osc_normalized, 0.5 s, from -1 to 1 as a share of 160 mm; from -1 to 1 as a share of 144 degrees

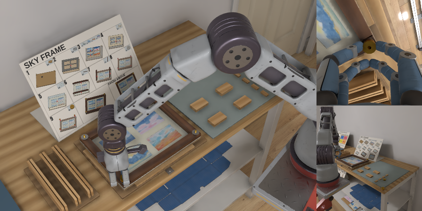R 715 443 860, 0 0 -100, -80 59 0, 19, tips 19 -17 147, 18 18 147, -18 6 143, -18 -7 142. Base. Camera 155 914 1919, 45 -53 -72, -76 -65 0

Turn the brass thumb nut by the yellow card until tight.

[0.034, -0.108, -0.002, 0.001, -0.002, -0.441, 0.93, 0.000, 0.000, 0.000, 0.000, 0.000, 0.000, 0.000, 0.007, 0.000, 0.000, -0.008, 0.000, 0.000, 0.000, 0.000]
